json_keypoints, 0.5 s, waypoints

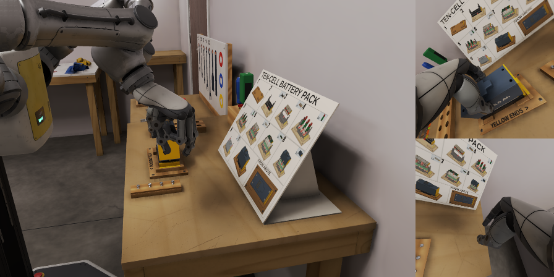R 482 -383 172, 0 0 -100, 87 -50 0, 14, tips 15 29 134, 16 72 135, 7 47 80, -11 44 71. L 485 -76 97, 1 3 -100, -100 0 -1, 54, tips 12 -13 134, 26 -84 135, 7 -84 135, -11 -47 60. Base. Camera 419 -1038 448, 18 91 -36, 98 -21 -2
{"right": {"points": [481.5, -383.0, 291.6, 467.0, -374.4, 171.6, 496.7, -391.5, 171.7], "thumb": [15.0, 29.1, 134.0], "index": [16.1, 72.4, 135.0], "middle": [7.0, 46.9, 79.8], "ring": [-10.9, 43.7, 71.1]}, "left": {"points": [484.2, -78.8, 217.2, 447.7, -75.6, 97.0, 522.0, -75.8, 97.4], "thumb": [12.4, -13.1, 134.1], "index": [25.5, -83.5, 135.2], "middle": [6.6, -83.6, 135.4], "ring": [-10.7, -47.0, 60.2]}, "base": [0.0, 0.0, 0.000]}

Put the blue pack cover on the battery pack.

{"right": {"points": [481.4, -382.4, 292.0, 467.0, -374.0, 172.0, 496.5, -391.1, 172.1], "thumb": [14.6, 28.7, 133.7], "index": [15.9, 72.6, 134.4], "middle": [6.6, 47.3, 79.2], "ring": [-10.9, 43.8, 71.5]}, "left": {"points": [482.1, -78.4, 209.2, 453.7, -75.2, 89.0, 512.1, -75.4, 89.4], "thumb": [13.4, -27.6, 132.7], "index": [24.7, -76.6, 134.3], "middle": [6.6, -77.2, 134.4], "ring": [-10.7, -46.3, 60.5]}, "base": [-0.2, 0.0, 0.000]}
